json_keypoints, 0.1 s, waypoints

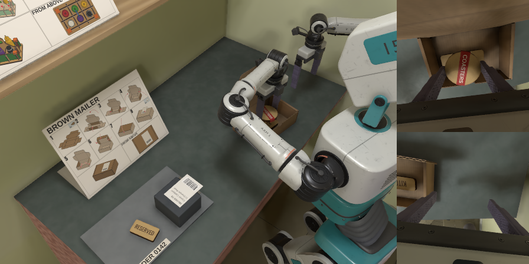R 499 -241 137, 0 1 -100, 12 -99 -1, 128. L 458 3 103, 0 0 -100, 11 -99 0, 84. Base. Camera -247 830 1130, 56 -39 -74, -58 -82 0
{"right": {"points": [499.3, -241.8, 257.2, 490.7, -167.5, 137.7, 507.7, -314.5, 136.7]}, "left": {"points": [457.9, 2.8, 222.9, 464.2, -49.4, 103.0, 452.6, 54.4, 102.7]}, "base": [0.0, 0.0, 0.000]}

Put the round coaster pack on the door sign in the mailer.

{"right": {"points": [499.9, -240.6, 256.7, 491.3, -167.9, 136.3, 508.7, -314.8, 137.2]}, "left": {"points": [458.0, 2.8, 178.9, 463.4, -42.2, 59.0, 453.4, 47.2, 58.7]}, "base": [-0.1, 0.0, 0.000]}
